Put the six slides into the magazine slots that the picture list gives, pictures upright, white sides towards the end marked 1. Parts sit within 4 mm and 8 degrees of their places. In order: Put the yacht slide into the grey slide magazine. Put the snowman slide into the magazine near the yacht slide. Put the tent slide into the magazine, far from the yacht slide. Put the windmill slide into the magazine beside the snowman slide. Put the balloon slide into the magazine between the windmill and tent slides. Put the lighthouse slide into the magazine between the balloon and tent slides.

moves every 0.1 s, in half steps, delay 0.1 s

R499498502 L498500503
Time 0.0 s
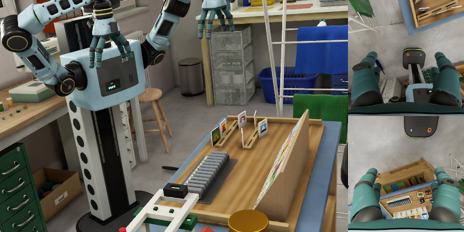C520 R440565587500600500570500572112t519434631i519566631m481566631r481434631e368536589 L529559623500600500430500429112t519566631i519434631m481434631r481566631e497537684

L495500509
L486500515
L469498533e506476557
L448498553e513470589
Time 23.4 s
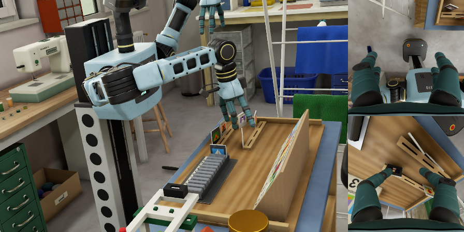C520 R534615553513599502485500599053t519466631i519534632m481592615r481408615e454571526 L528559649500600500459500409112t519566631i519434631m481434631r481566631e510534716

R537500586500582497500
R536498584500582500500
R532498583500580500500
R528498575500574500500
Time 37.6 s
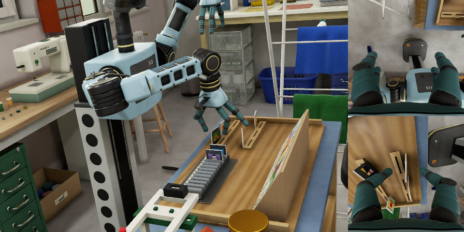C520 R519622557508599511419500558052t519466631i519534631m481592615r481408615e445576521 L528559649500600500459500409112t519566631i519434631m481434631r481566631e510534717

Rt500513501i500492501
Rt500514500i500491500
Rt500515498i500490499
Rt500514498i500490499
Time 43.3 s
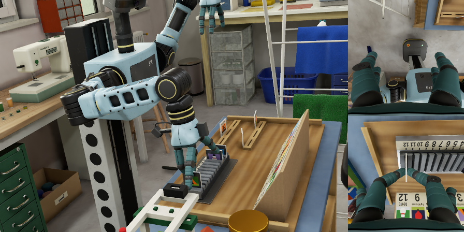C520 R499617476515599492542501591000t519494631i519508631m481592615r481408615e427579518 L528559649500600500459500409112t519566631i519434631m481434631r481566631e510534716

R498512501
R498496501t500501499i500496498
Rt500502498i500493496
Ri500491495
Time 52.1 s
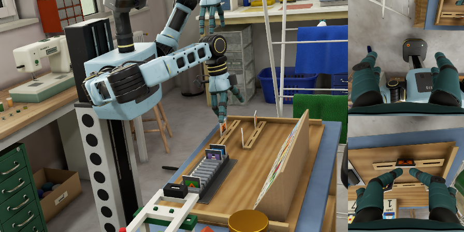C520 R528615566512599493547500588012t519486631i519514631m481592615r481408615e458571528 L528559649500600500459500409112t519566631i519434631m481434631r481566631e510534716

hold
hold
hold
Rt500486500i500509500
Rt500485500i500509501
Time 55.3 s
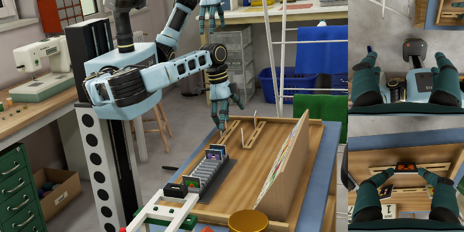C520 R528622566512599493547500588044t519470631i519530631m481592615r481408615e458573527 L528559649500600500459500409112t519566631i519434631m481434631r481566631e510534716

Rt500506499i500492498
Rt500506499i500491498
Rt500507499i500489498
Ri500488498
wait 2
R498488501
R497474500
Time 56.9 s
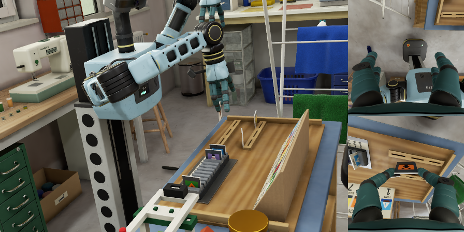C520 R525602555514599498516499599042t519471631i519530631m481592615r481408615e451569525 L528559649500600500459500409112t519566631i519434631m481434631r481566631e510534716

R471494402498414501500
R468498402497414500500
R467500403497412500500
R467500403497412500500
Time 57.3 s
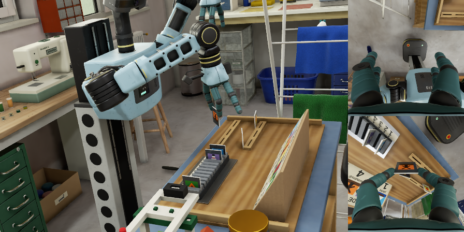C520 R521600539513599505466499594042t519471631i519530631m481592615r481408615e444572521 L528559649500600500459500409112t519566631i519434631m481434631r481566631e510534716

R467500403498414501500
R466502406498418501500
R471514420497430500500
R476528437497446500500
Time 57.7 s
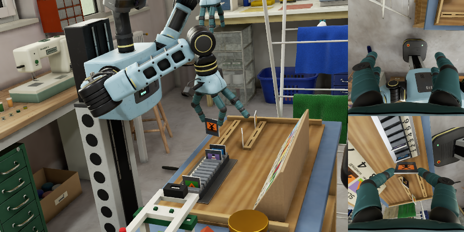C520 R515601522509599511424499565042t519471631i519530631m481592615r481408615e440575520 L528559649500600500459500409112t519566631i519434631m481434631r481566631e510534717

R484544462497464500500
R491554479e488516495
R495550494e486510496
R497538500500498500500
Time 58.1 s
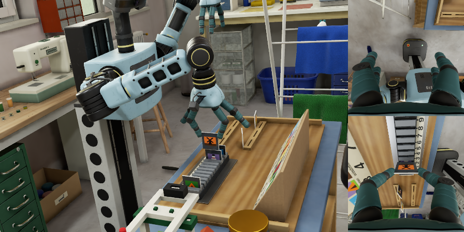C520 R512607513506599512410500544042t519471631i519530631m481592615r481408615e438578519 L528559649500600500459500409112t519566631i519434631m481434631r481566631e510534716

R500522503
hold
R500502503
hold
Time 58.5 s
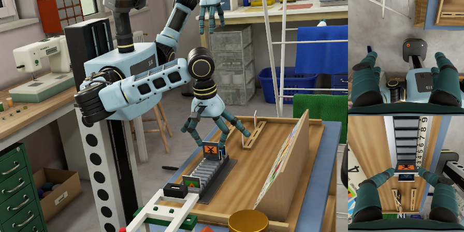C520 R512612513506599512410500543042t519471631i519530631m481592615r481408615e436579519 L528559649500600500459500409112t519566631i519434631m481434631r481566631e510534716

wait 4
R500496503
hold
hold
hold
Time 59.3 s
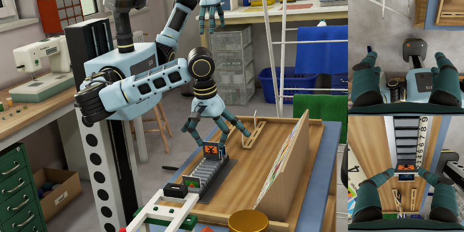C520 R512612513506599512410500543042t519471631i519530631m481592615r481408615e436579519 L528559649500600500459500409112t519566631i519434631m481434631r481566631e510534716

hold
R497502503
R496506501497500500500
R494510499
R496510498
R497512500
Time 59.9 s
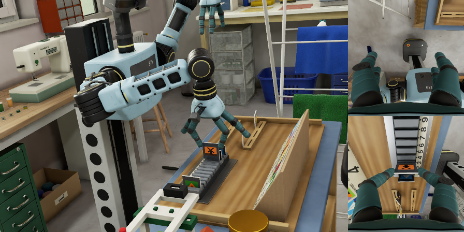C520 R512613513506599511410500543042t519471631i519530631m481592615r481408615e436579518 L528559649500600500459500409112t519566631i519434631m481434631r481566631e510534716

R498512501
R498512504
R498512504
R500512503
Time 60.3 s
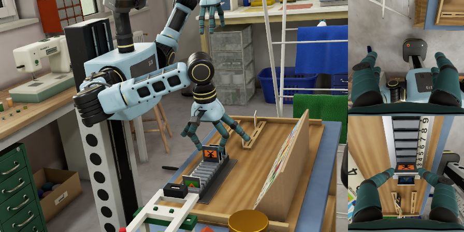C520 R511615512506599511410500543042t519471631i519530631m481592615r481408615e435580518 L528559649500600500459500409112t519566631i519434631m481434631r481566631e510534716

R498514501
R498514501
R498512501
R498512501
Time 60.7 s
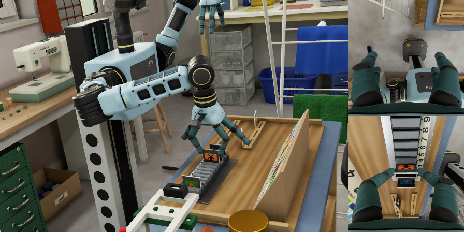C520 R511618512506599511410500543042t519471631i519530631m481592615r481408615e435581518 L528559649500600500459500409112t519566631i519434631m481434631r481566631e510534716

hold
hold
R500500503
hold
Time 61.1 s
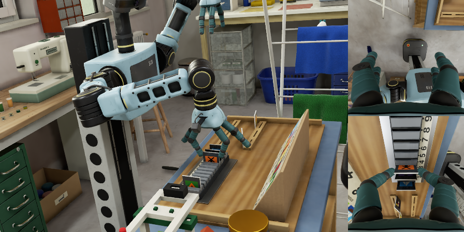C520 R511620512506599511410500543042t519471631i519530631m481592615r481408615e434581518 L528559649500600500459500409112t519566631i519434631m481434631r481566631e510534716

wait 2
Rt500492500i500506500
Rt500486499i500510500
Rt500483499i500512500
Rt500495500i500506500
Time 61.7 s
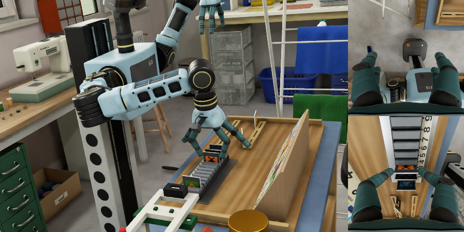C520 R512620512506599511410500543047t519468631i519531631m481592615r481408615e434581518 L528559649500600500459500409112t519566631i519434631m481434631r481566631e510534716

Rt500505500i500499500
Rt500509500i500495500
Rt500506500
hold
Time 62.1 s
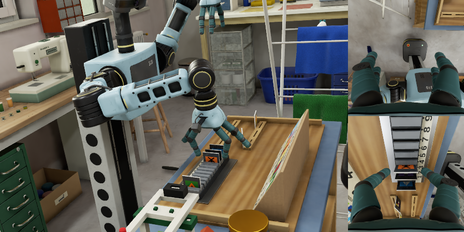C520 R512620512506599511410500543058t519463631i519537631m481592615r481408615e434581518 L528559649500600500459500409112t519566631i519434631m481434631r481566631e510534716

hold
hold
hold
hold
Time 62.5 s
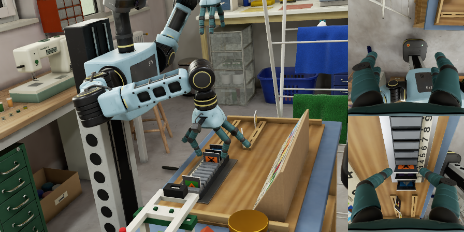C520 R512620512506599511410500543053t519465631i519535631m481592615r481408615e434581518 L528559649500600500459500409112t519566631i519434631m481434631r481566631e510534716

hold
hold
hold
hold
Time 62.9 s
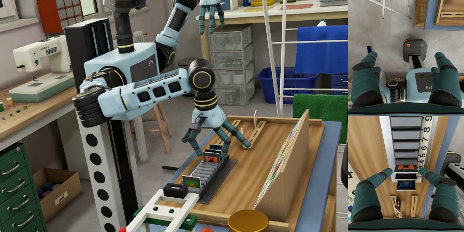C520 R512620512506599511410500543053t519465631i519535631m481592615r481408615e434581518 L528559649500600500459500409112t519566631i519434631m481434631r481566631e510534716

hold
hold
R498492501
R497482503
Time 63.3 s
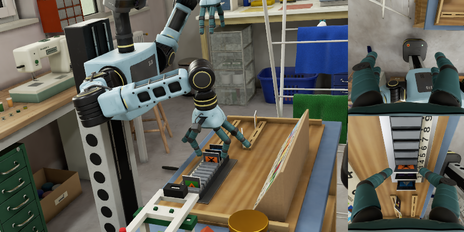C520 R512620512506599511410500543053t519465631i519535631m481592615r481408615e434581518 L528559649500600500459500409112t519566631i519434631m481434631r481566631e510534716

R501470507500496500500
R506464516500490500500
R517468540500474500500
R529478564500458500500
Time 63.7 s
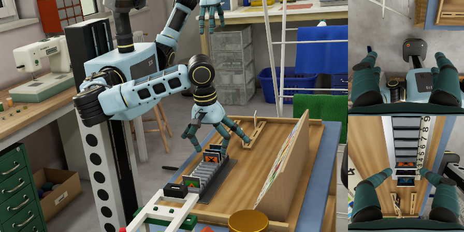C520 R512616513506599511409500541053t519465631i519535631m481592615r481408615e435580518 L528559649500600500459500409112t519566631i519434631m481434631r481566631e510534716

R544488591500438500500
R553494609501424502500
R559498622501414502500
R562498625501410502500
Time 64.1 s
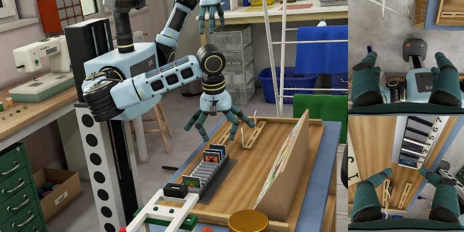C520 R518613526501599512401500511053t519465631i519535631m481592615r481408615e444579520 L528559649500600500459500409112t519566631i519434631m481434631r481566631e510534716

R561498624502410499500e590486543
R561498621502412499500
R562500620502412499500
R562500620502412499500
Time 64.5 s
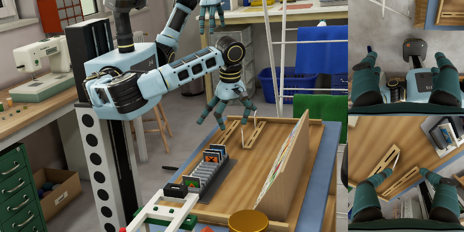C520 R529613547494599512409499458053t519465631i519535631m481592615r481408615e459577527 L528559649500600500459500409112t519566631i519434631m481434631r481566631e510534716

R564500618502412499500
R563500614502414499500
R557504601500422500500
R549508584500434500500
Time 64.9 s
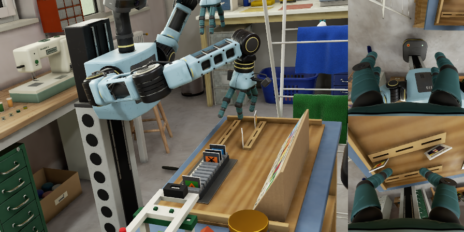C520 R540613567488599508442500418053t519465631i519535631m481592615r481408615e475575540 L528559649500600500459500409112t519566631i519434631m481434631r481566631e510534716

R533510556500454500500
R518508532502474499500
R507506512500488497500
hold
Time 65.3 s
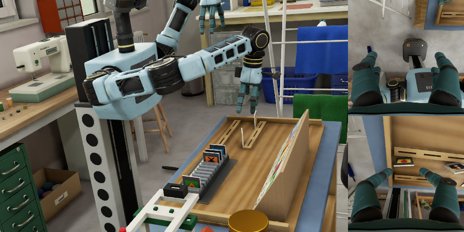C520 R547615579486599504471499404053t519465631i519535631m481592615r481408615e484575552 L528559649500600500459500409112t519566631i519434631m481434631r481566631e510534716

R498500501
hold
hold
hold
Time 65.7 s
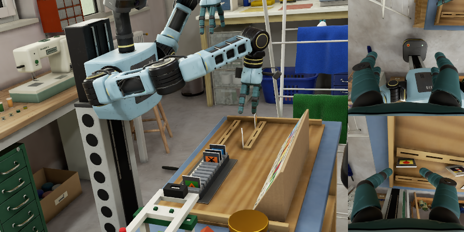C520 R548615579487599503473500404053t519465631i519535631m481592615r481408615e484575552 L528559649500600500459500409112t519566631i519434631m481434631r481566631e510534716

hold
R496500498
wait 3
R499502498
R499506498
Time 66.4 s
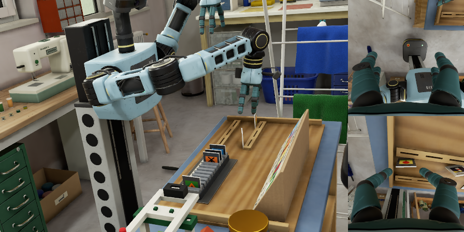C520 R548615579487599503473500404053t519465631i519535631m481592615r481408615e484575552 L528559649500600500459500409112t519566631i519434631m481434631r481566631e510534716

R497514500
R497520500500502500500
R497524500
R497524500
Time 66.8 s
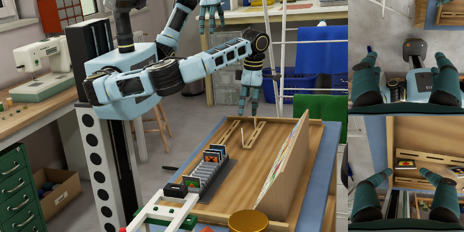C520 R548618579487599503473500404053t519465631i519535631m481592615r481408615e484576552 L528559649500600500459500409112t519566631i519434631m481434631r481566631e510534716

R497520500
R497514500
hold
hold
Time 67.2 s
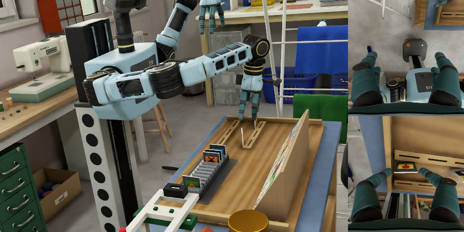C520 R548621579487599504472500404053t519465631i519535631m481592615r481408615e484578551 L528559649500600500459500409112t519566631i519434631m481434631r481566631e510534716

hold
Rt500506500i500494500
hold
hold
Ri500497500
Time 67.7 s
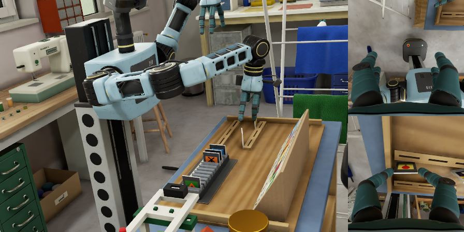C520 R548622579487599504472500404045t519469631i519531631m481592615r481408615e484578551 L528559649500600500459500409112t519566631i519434631m481434631r481566631e510534716

Rt500504500i500495499
Rt500505500i500493499
Rt500506501i500492499
Rt500506500i500490499
Rt500506499i500489498
Rt500506498i500487498
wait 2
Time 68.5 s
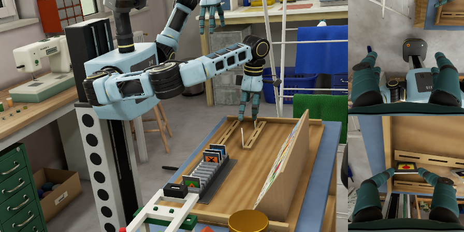C520 R548622579487599504472500404042t519471632i519529631m481592615r481408615e484578551 L528559649500600500459500409112t519566631i519434631m481434631r481566631e510534716

hold
R497488500
R497474500
R493450495500502500500
R490432488500508500500e494456505
